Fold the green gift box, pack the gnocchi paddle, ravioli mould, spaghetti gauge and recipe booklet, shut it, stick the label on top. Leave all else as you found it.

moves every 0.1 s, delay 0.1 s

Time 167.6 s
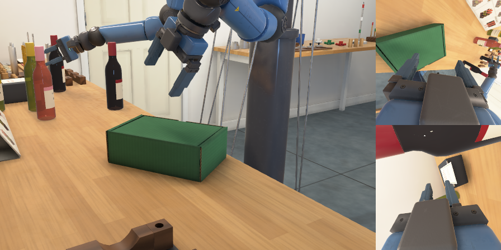C518 R361552630408537486537593506034e490510618 L489539461454583532445445563094e555511508

hold
R495514498500501500500
R491527496
R489531494
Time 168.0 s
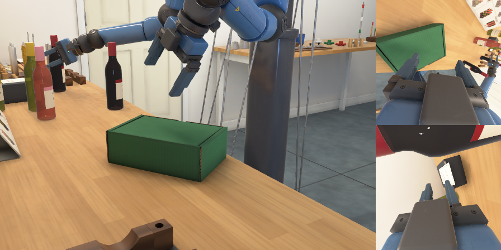C518 R360557629408537487537593505034e488510618 L489539461454583532445445563094e555511508

R487530494
R484524496
R482517497
R481512497
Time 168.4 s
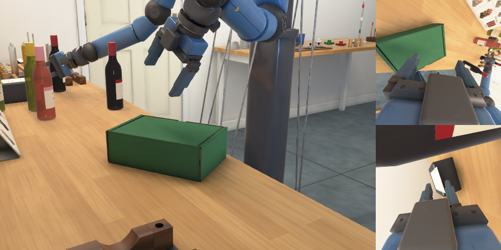C518 R353568627408537487537593505034e476506620 L488539461454583532445445563094e555511508

R482508497
R489504499
hold
hold
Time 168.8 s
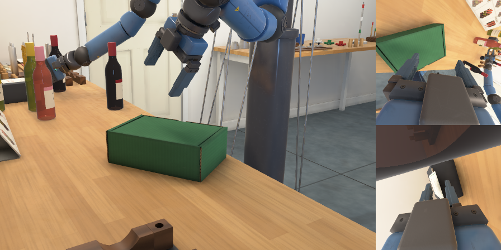C518 R347572626408537487537593505034e463500622 L488539461454583532445445563094e555511508

R500499500500500500466
R500499500
hold
hold
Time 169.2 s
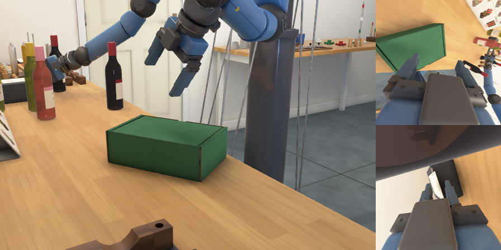C518 R347571626408537487537593505034e463500622 L489539461454583532445445563094e555511508

hold
hold
hold
hold
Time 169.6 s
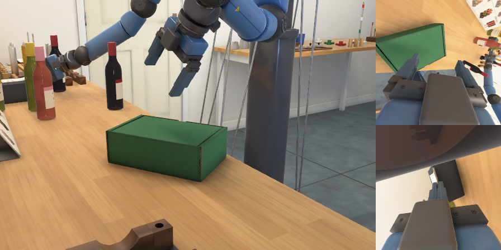C518 R347569626407535487535593506001e463500622 L489538461454583532445445563094e555511508

hold
R502508500
R502506500
R502505500
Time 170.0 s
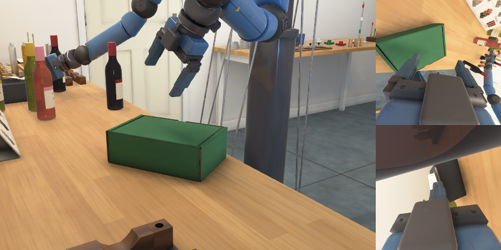C518 R347569626407535487535594505000e464500622 L489539461454583532445445562094e555511508

R503503500
R508497502
R514489505
R518481507
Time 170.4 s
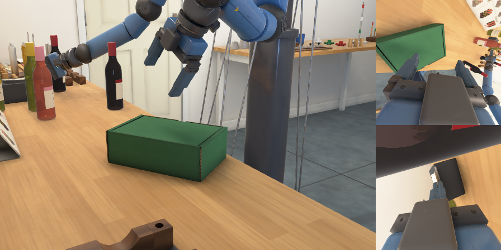C518 R349568627408537487537593505000e468503621 L488539461454583532444445563094e555511508

R522476508
R524474508
R524474509
R519479507
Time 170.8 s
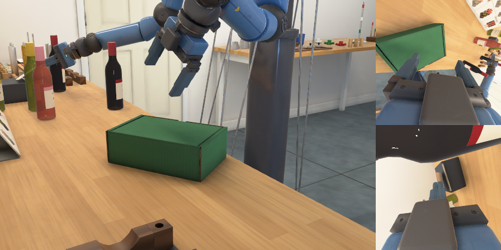C518 R359557630408537487537593505000e484509619 L489539461454583532445445563094e555511508

R509489503
hold
hold
R500500500
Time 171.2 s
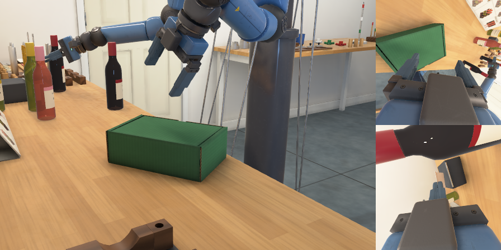C518 R362553632408537487537593505000e491510618 L489539461454583532445445563094e555511508

hold
hold
hold
hold
